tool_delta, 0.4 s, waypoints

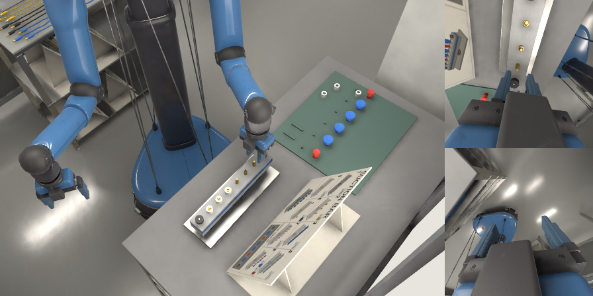R -500 1063 516, 0 100 0, -96 0 -27, 94. L 62 1075 663, 0 100 0, -74 0 67, 33. Base. Camera 1207, -3 84 54, 100 4 0

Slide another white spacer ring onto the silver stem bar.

R500500500 L350505499500499500500 B500500500
